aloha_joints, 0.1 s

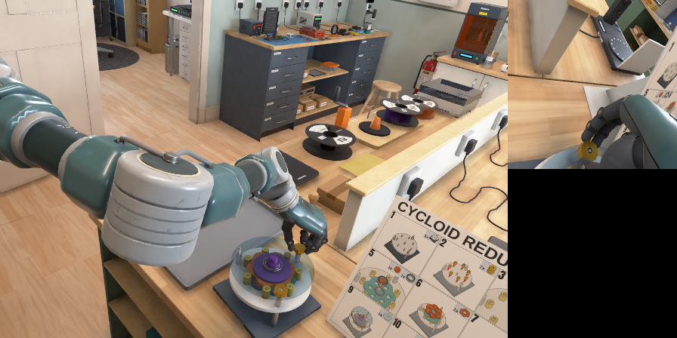R joints 97 82 -116 105 -134 59 -99, 500 -460 119, 0 0 -100, 76 -64 0, 18, tips 15 30 124, 24 62 125, 7 64 125, -10 41 62, -21 40 56. Torso joints 774. Base. Camera -46 -775 659, 65 56 -51, 70 -70 12
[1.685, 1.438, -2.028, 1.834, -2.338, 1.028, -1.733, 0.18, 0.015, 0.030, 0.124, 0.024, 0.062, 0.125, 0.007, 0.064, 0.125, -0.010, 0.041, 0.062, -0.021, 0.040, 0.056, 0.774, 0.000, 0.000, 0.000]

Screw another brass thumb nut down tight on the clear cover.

[1.679, 1.418, -2.021, 1.831, -2.342, 1.085, -1.654, 0.03, 0.018, 0.058, 0.113, 0.022, 0.050, 0.120, 0.006, 0.048, 0.118, -0.010, 0.041, 0.059, -0.021, 0.040, 0.054, 0.774, 0.000, 0.000, 0.000]
